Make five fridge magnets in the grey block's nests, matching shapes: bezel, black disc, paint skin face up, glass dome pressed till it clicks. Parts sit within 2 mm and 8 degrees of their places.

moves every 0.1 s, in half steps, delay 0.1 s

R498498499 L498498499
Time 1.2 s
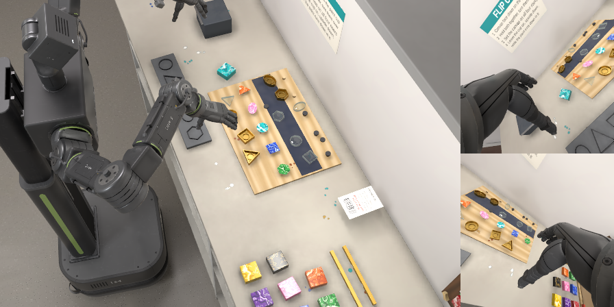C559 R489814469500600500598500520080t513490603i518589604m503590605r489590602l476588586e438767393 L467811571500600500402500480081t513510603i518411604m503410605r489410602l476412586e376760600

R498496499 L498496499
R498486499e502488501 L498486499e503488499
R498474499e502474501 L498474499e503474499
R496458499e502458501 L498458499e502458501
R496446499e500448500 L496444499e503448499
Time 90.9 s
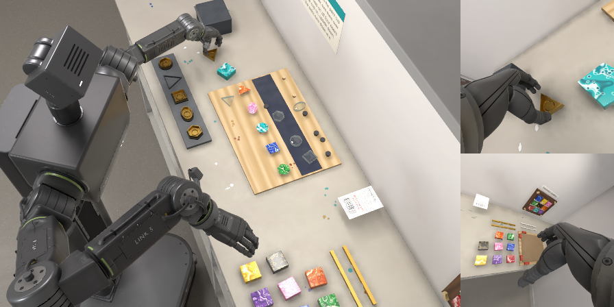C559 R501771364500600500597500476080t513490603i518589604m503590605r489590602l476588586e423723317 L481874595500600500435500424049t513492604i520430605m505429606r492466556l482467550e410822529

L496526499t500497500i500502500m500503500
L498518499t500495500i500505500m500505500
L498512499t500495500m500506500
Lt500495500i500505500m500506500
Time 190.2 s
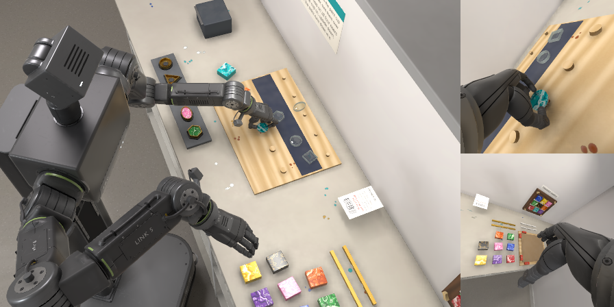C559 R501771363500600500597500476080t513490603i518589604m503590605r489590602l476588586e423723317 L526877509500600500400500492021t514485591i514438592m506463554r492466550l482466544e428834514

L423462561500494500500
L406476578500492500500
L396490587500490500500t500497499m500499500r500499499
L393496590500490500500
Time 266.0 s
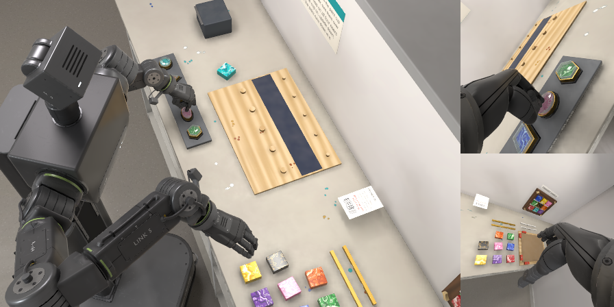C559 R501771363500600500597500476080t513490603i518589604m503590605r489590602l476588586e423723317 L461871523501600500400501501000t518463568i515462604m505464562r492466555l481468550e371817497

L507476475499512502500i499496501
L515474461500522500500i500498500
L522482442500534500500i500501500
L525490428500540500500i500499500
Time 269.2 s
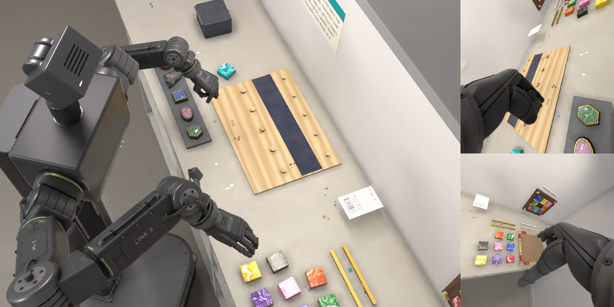C559 R501771364500600500597500476080t513490603i518589604m503590605r489590602l476588586e423723317 L481843512500600500407500536000t518463568i515460605m505464562r492466555l481468550e388814525

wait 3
L497500501
hold
hold
L497500501t500500502i500497501m500500501
Lt499501515i499485503m500499510r500501504l501500501
Lt497516532i500471503m499488529r499499521l501502512
Lt496536533i502463500m498469538r498478542l499491533
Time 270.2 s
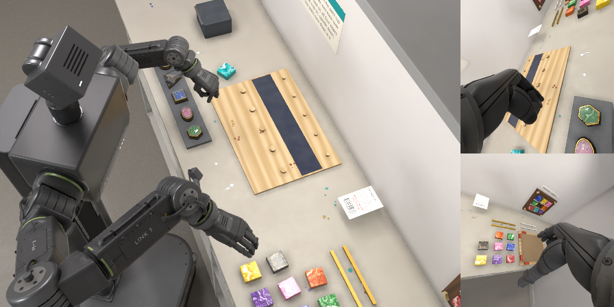C559 R501771363500600500597500476080t513490603i518589604m503590605r489590602l476588586e423723317 L481843512500600500407500536000t518463572i514455606m505464565r492467556l481468550e388814526

Lt496544519i503466497m499452530r498454541l496463538
Lt498531505i503476496m500464514r499447522l495445521
Lt499515499m500479502r500470506l497459504
Lt500506499i501493498m500490499r500486498l499478495
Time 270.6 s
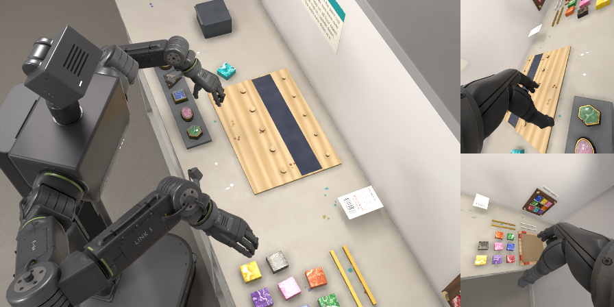C559 R501771364500600500597500476080t513490603i518589604m503590605r489590602l476588586e423723317 L481843512500600500407500536077t513506604i517416606m504418606r490420604l477426591e388814526

Lr500493499l500492497
Ll500496498
hold
Lm500499500
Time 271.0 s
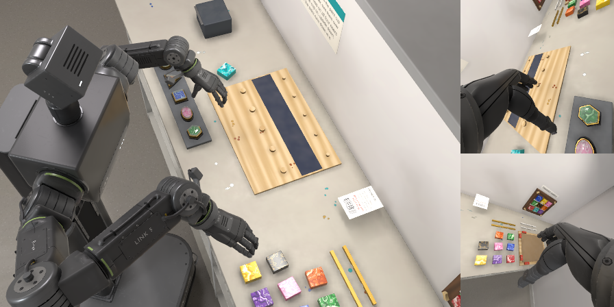C559 R501771364500600500597500476080t513490603i518589604m503590605r489590602l476588586e423723317 L481843512500600500407500536081t513510603i518411604m503411605r490411603l477413586e388814526

hold
hold
hold
hold
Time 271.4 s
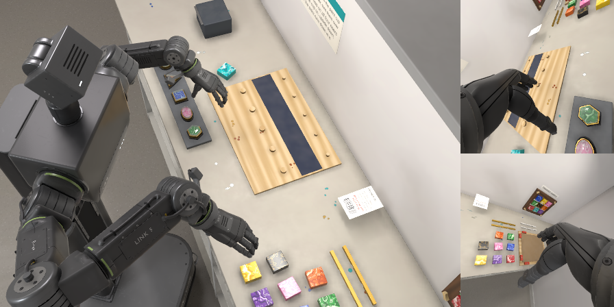C559 R501771363500600500597500476080t513490603i518589604m503590605r489590602l476588586e423723317 L481843512500600500407500536081t513510603i518411604m503410605r490410602l477412586e388814526

hold
hold
hold
hold
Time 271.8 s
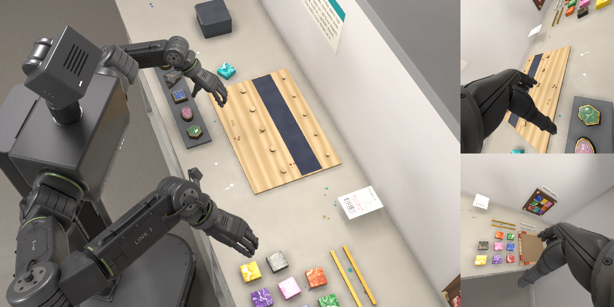C559 R501771363500600500597500476080t513490603i518589604m503590605r489590602l476588586e423723317 L481843512500600500407500536081t513510603i518411604m503410605r490410602l477412586e388814526

done
